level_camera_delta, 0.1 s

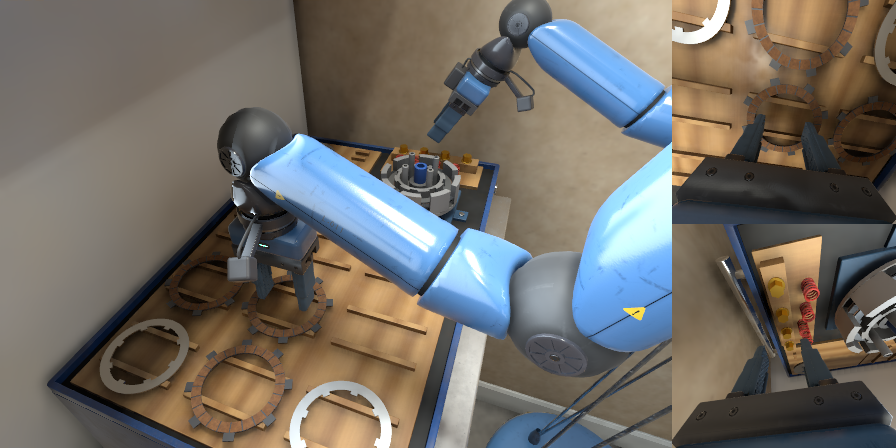R 176 389 746, -46 87 19, -38 0 -92, 46. L -94 433 384, 0 100 0, -92 0 38, 52. Base. Camera 476, -4 64 77, 100 6 0

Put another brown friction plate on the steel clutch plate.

R500500500 L500502500500500500500 B500500500
